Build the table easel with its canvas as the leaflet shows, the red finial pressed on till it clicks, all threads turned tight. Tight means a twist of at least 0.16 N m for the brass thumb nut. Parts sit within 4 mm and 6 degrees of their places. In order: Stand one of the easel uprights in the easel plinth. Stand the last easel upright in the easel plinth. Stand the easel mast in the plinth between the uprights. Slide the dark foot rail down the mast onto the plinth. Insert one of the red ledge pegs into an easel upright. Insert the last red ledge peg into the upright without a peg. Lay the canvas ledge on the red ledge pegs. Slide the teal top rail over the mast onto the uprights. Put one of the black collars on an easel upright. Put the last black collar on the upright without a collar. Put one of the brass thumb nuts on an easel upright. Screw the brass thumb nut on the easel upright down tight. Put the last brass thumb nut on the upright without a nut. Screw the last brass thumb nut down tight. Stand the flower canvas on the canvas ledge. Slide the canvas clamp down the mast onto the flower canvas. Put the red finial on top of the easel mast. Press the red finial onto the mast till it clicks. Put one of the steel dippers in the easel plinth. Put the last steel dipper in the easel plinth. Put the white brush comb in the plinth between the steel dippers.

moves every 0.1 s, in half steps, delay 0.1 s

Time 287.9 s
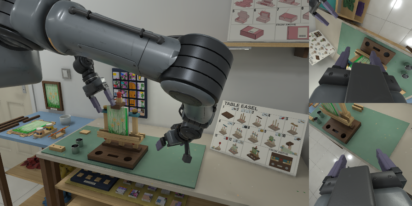C516 R518598444471568568592500539094e519508336 L451569471548586481414550508062e366489533

L506532497458446494500e439570493
L500534506459444496500e438562488
L493538516462440498500e436560484
L487542524462438501500e435556480
L479548532463438503500e432548477
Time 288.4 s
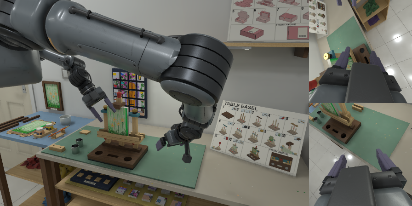C516 R518598444471568568592500539094e519508336 L452579472562576480429542444062e350508531

L469552539466438503500e429540474
L457554542470438504500e431532473
L447556546473438507500e432526471
L440556548476440507500e435518471
L432556548479442507500e438510471
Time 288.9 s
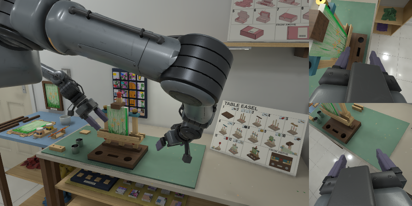C516 R518598444471568568592500539094e519508336 L441594484566575496476516404062e331518524

L425554549482444510500e442504473
L421550545484446510500e446500474
L419546541489450508500e452496477
L419542538490454507500e458490480
L421538534493458507500e462488481
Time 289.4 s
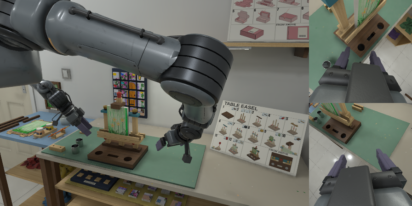C516 R518598444471568568592500539094e519508336 L419608497556581516526501404062e316519517

L425532529496462507500e468488484
L429526525496468507500e472488486
L438520522497472506500e475488489
L446516520497476506500e482490490
L456514515499480504500
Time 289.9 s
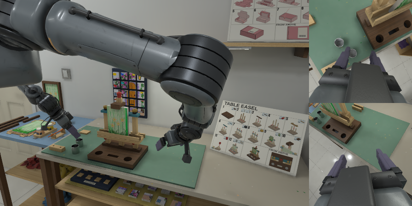C516 R518598444471568568592500539094e519508336 L399616504543586528556499417062e307516513

L466510511500486503500
L477506506500492503500
L487502504500496503500
hold
L500500500
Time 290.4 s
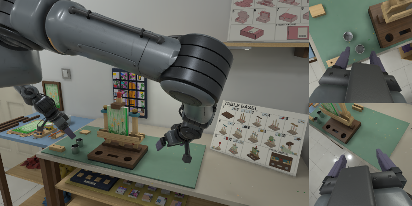C516 R518598444471568568592500539094e519508336 L392618507538587532564500423062e304513511

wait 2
L504528501
L507556501
L508564503
L508560506
L508554509
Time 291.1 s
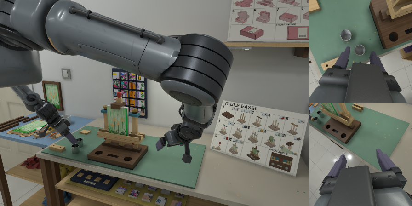C516 R518598444471568568592500539094e519508336 L394627507538587532564500423062e307521510

L508546506
L506528503
hold
hold
L499498501500498500460
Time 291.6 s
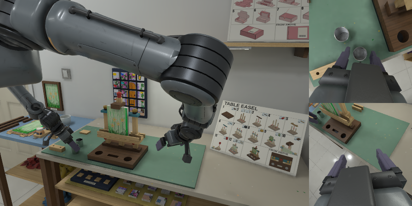C516 R518598444471568568592500539094e519508336 L396637508538587532564500423062e311528508

L500500500500498500460
L500500500500500500460
hold
hold
L501500501500500500460
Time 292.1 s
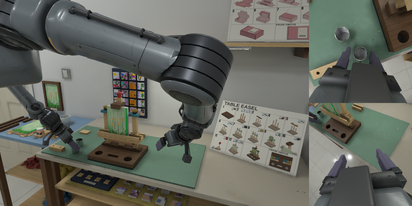C516 R518598444471568568592500539094e519508336 L395637509538587532564500423051e310528508

L501500501500500500460
hold
hold
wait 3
L503476497
L511454494
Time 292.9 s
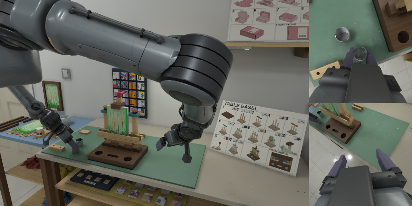C516 R518598444471568568592500539094e519508336 L396637509538587532564500423039e311528508

L538454487
L568466478
L591476466500502500500
L598482465e558552499
L598486465e566554496
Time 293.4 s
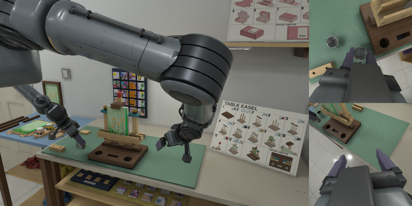C516 R518598444471568568592500539094e519508336 L409627504538587532564500423039e315531509

L599490464500502500500
L599496464
L601500465
L601500465
L599500464500502500500
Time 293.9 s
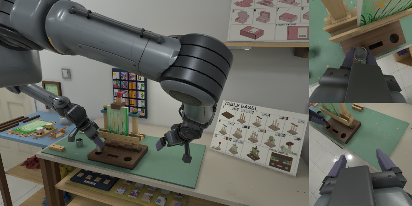C516 R518598444471568568592500539094e519508336 L437625494538587531563500422039e335547505

L598498465
L596498466e588526475
L586500468500502500500
L575500473
L548508483
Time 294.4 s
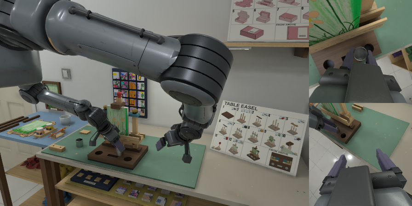C516 R518598444472568568592500539094e519508336 L463625484539587531562500421039e359556496

L524514490
L508512497
L503508500
L500506500
hold
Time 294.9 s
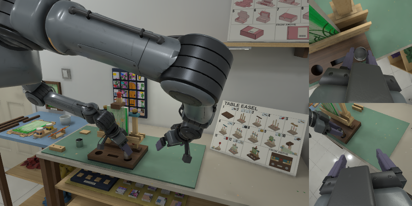C516 R518598444471568568592500539094e519508336 L471627481539587531562500421039e366557493

hold
hold
hold
L501500499499500499500
L503502500
L501504501
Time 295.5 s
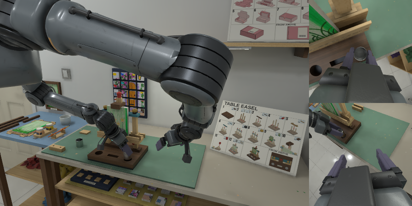C516 R518598444471568568592500539094e519508336 L471628481539587530562499421039e366557493

L500506500501504499500
L500506497501516499500
L500506500500528500500
L500506500499534501500
L500504500497536500500
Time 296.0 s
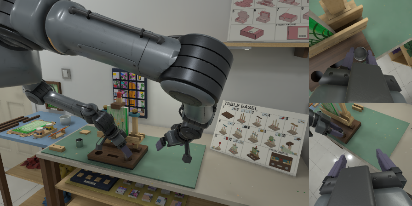C516 R518598444471568568592500539094e519508336 L471630481544587524549500413039e365556495

L500506500500536500500
L500506500500536500500e498482524
L500512500500528500500
L500516500500520500500
L499520499
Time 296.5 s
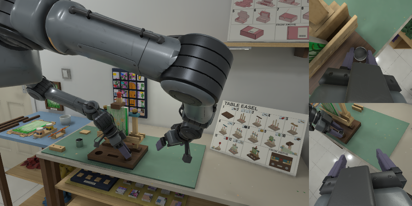C516 R518598444471568568592500539094e519508336 L471632481549586510520499402039e364553500

L499520499
L499512499500500500500
hold
hold
L500502500499500501514
hold
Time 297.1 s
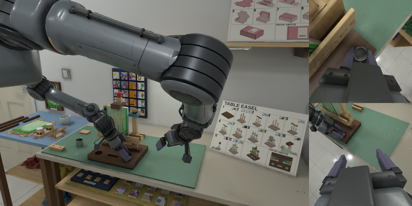C516 R518598444471568568592500539094e519508336 L471635481550586508517500402039e364553500

L500502500500500500500
hold
hold
hold
L500498500
hold
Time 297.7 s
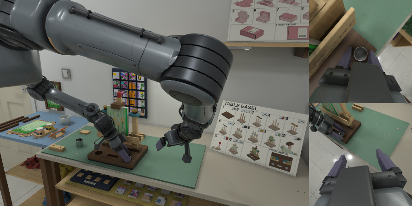C516 R518598444471568568592500539094e519508336 L471635481550586508517499401053e364553500

hold
hold
L486478497
L467460496500500500509
L446462494500496503500
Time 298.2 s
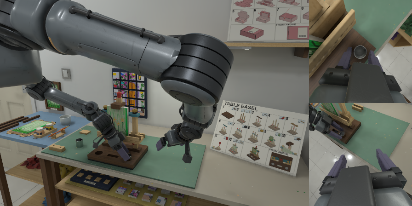C516 R519598444472568568592500539094e519508336 L469631480550586508517499402053e363553500

L432472491499492504500e448490515
L415484488497488506500e436488512
L401496494496484507500e426486508
L394502507497482508500
L397502524497484508500
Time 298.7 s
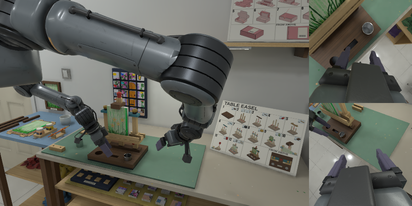C516 R518598444471568568592500539094e519508336 L446626479544589511528498404062e346549504

L408500546496482510500
L415500565496480510500
L422498575497482508500e449454522
L425498577497482508500
L428498580496482507500
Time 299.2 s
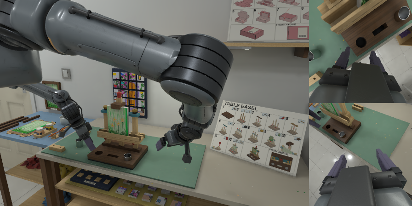C516 R518598444471568568592500539094e519508336 L422626495534593515544498410062e327540508

L428500577494484508500
L426500579496484510500
L428498577497484508500
L435498570497484508500
L445498561497486506500
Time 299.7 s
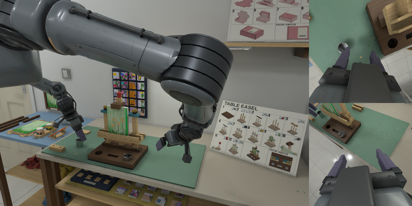C516 R518598444471568568592500539094e519508336 L401626516524596516558499419062e316527512

L462498544499490504500
L474500528
L486500514499498501500
L491500508499498501500
hold
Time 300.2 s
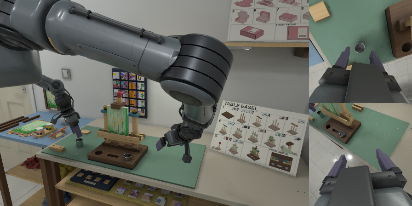C516 R518598444471568568592500539094e519508336 L393626526520597516564499423062e312521514

L499500501
hold
hold
hold
L506526503
L510552504e520528497
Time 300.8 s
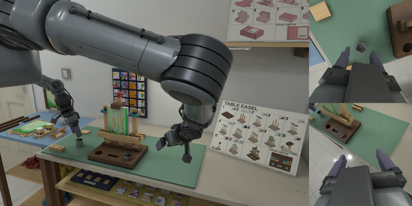C516 R518598444471568568592500539094e519508336 L393626526520597516564500423062e312521514

L510556501
L507546504
L500528500
L499510499
hold
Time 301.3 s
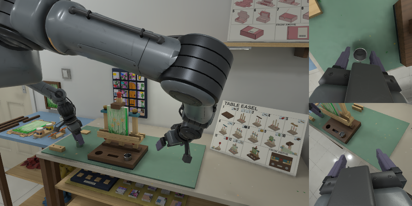C516 R518598444471568568592500539094e519508336 L395638527520597516564500423062e317528512

L500500503500500500460
L501500501500500500460
L500500500500500500460
L500500500500500500460
L500500500500500500460
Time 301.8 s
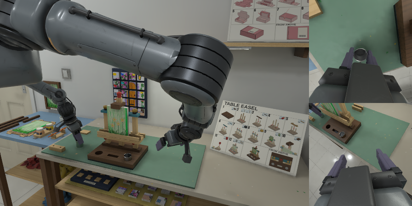C516 R518598444471568568592500539094e519508336 L395638527520597516564500423039e317528512

hold
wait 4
L504474496
L513452490
L533458473
L558474451
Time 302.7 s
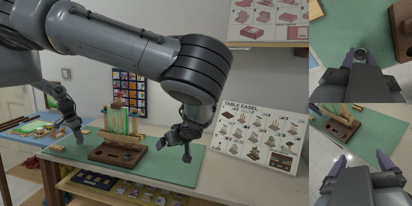C516 R518598444471568568592500539094e519508336 L397631525520597516564500423039e316526513

L578484434500502500500
L584488431
L582490430500502500500e568550492
L581490431500504500500
L575490437
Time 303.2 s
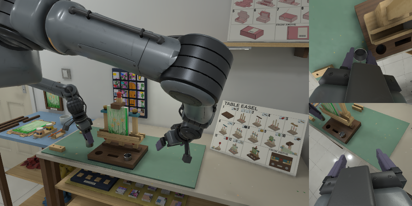C516 R518598444471568568592500539094e519508336 L418627507520597516563500422039e329537511

L564492445
L544502462
L524510479500502500500
L509512492
L501510499
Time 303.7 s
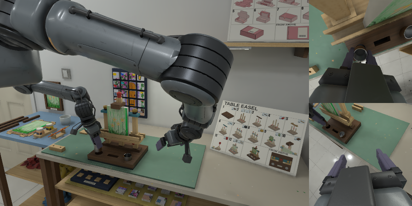C516 R518598444471568568592500539094e519508336 L431628496520597516561500421039e343546507

L501506499
hold
hold
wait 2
L501502501
L501504501501500501500
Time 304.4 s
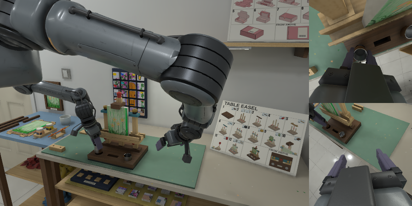C516 R518598444471568568592500539094e519508336 L431629496520597516561500421039e343547507

L503504500
L501506499500502500500
L500506500500514500500
L499506501500528500500
L500504500500536500500
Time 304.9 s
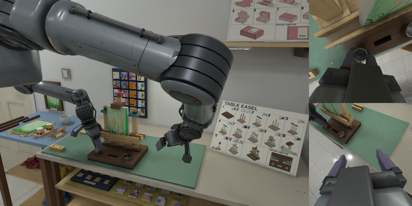C516 R518598444471568568592500539094e519508336 L431630496521597515555501416039e344547507

L500504500500536500500
L500506500500536500500e500482517
L500508497499534501500
L500510500500528500500
L500516500500520500500
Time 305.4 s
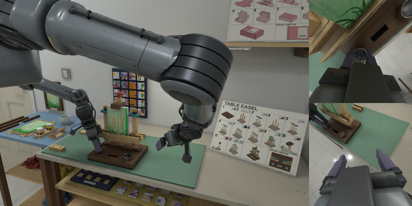C516 R518598444471568568592500539094e519508336 L431632496524597507524501403039e343543511

L500520500500510500500
L500518500
L499512499
hold
hold
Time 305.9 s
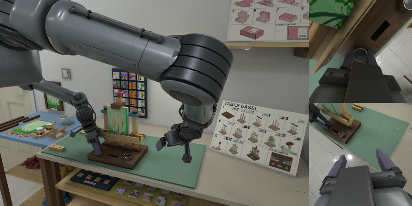C516 R518598444471568568592500539094e519508336 L431636496525597505517501402039e343543511

hold
L500502500500500500514
hold
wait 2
L499500499
hold
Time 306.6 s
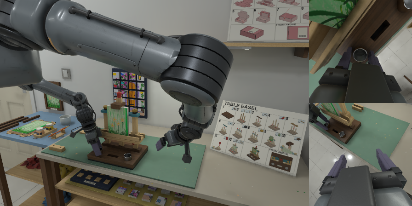C516 R518598444471568568592500539094e519508336 L431636495525597505517501402053e343543511

hold
hold
L493476499
L486450494
L477440489
L472440480
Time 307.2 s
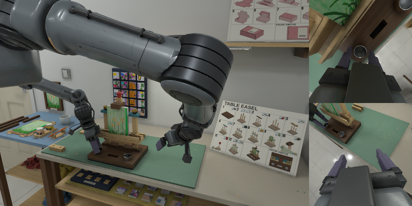C516 R518598444471568568592500539094e519508336 L430631495525597505517501402053e341541512

L462436464
L455430455499500501500e476476513
L451428450e480474514
L451432450
L456440456
